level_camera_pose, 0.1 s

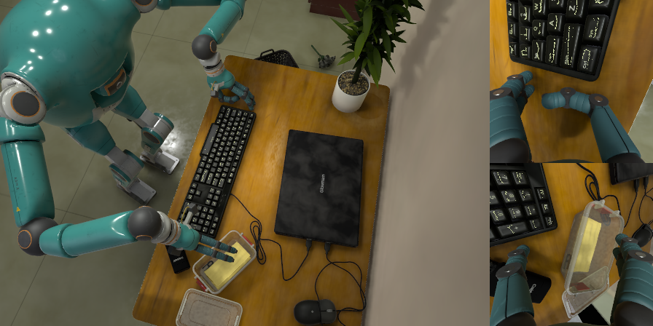R -110 984 219, 51 86 -3, 79 -48 -39, 126, tips 0 -75 146, 12 74 147, -12 74 147. L -55 1046 703, 33 91 -26, -91 38 16, 25, tips 0 -24 108, 12 -65 147, -12 -66 146. Camera 1037, -1 91 42, 100 2 0
R473746305551586497579452461126t500500500i500500500m500500500 L486762426533591474409538516025t500500500i500500500m500500500

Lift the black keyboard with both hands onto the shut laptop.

R473748305552586497578452461126 L486762426533591474409537516025t500500499m500501501
